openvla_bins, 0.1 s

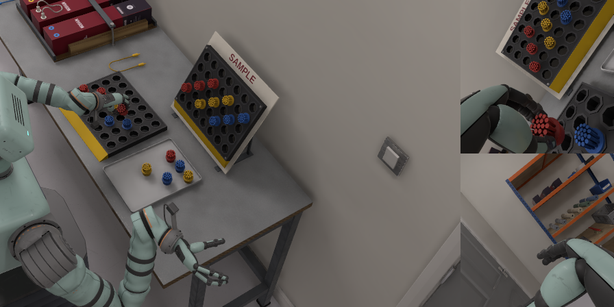R -18 250 1418, 98 6 19, 7 78 -62, 81, tips 13 -10 103, 18 89 104, 3 90 105. L -382 -158 2116, 14 30 94, -83 56 -6, 22, tips 12 -21 105, 21 -56 105, 5 -55 105. Base. Camera 2491, 11 -62 -78

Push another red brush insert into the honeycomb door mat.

128 128 128 128 128 128 255 128 128 128 128 128 128 128 128 128 124 114 140 119 120 127 22 128 128 128 128 128 128 128 128 128 128 128 128
